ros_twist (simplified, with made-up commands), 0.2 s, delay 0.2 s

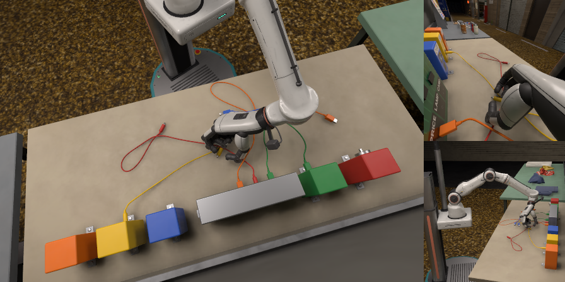R 672 -271 839, 21 -45 -87, -90 -44 1, 14, tips 25 41 155, 24 93 157, 8 61 105, -14 57 94, -30 56 84. Base. Camera 815 -380 1510, -29 16 -94, 60 80 -4

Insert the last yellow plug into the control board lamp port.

twist: {linear: {x: -0.002, y: 0.004, z: -0.026}, angular: {x: 0.00, y: 0.00, z: 0.00}}
gripper: {position: 0.014}
thumb: {thumb_x: 0.000, thumb_y: 0.000, thumb_z: 0.000}
index: {index_x: 0.000, index_y: 0.000, index_z: 0.000}
middle: {middle_x: 0.000, middle_y: 0.000, middle_z: 0.000}
ring: {ring_x: 0.000, ring_y: 0.000, ring_z: 0.000}
little: {little_x: 0.000, little_y: 0.000, little_z: 0.000}
cmd_vel: {linear: {x: 0.000, y: 0.000}, angular: {z: 0.00}}
